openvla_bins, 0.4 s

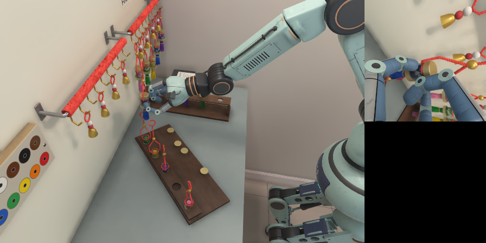R -124 -74 840, -94 21 26, -14 -96 26, 27, tips 0 -21 136, -18 -11 96, -19 13 148. Base. Camera 1564, 0 -72 -69

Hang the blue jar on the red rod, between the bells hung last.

113 131 123 127 129 128 23 128 128 128 128 128 128 128 128 128 128 128 128
